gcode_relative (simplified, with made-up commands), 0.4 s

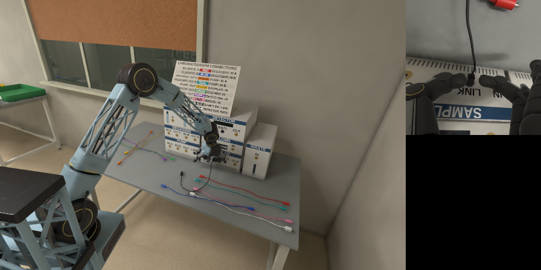R 718 -409 69, 42 -4 -91, 12 99 1, 20, tips 0 -24 157, 30 109 169, 0 20 160, -30 109 170. Base. Camera -340 -492 774, 88 13 -45, 16 -99 4

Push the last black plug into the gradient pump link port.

G91 G1 X-59.5 Y32.1 Z14.7 A1.0 B0.6 C3.7 S18.3
M100 (thumb) 0.0 1.8 0.0
M100 (index) 0.0 8.9 -6.7
M100 (ring) 0.0 11.2 -8.9
